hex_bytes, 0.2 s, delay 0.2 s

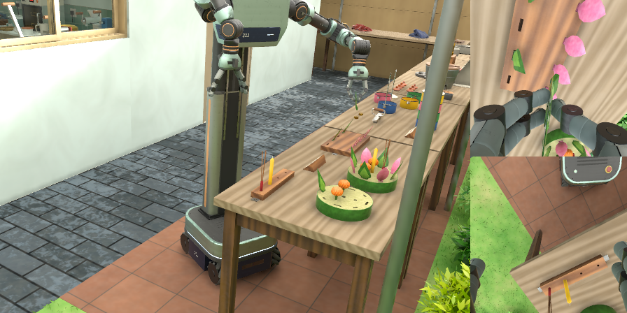R 1 440 1779, 0 100 0, 84 0 54, 126, tips 0 -75 146, 12 74 147, -12 74 147. L 601 526 2150, 0 97 -25, 97 -7 -25, 0, tips 0 9 145, 12 -6 147, -12 -8 147. Base. Camera 763, 2 37 93, 100 -6 0

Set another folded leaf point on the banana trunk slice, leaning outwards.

8008008008008008000008008008008008008008008008006BD8C37B38107CD74FFFF800800800800800800800800800800800800
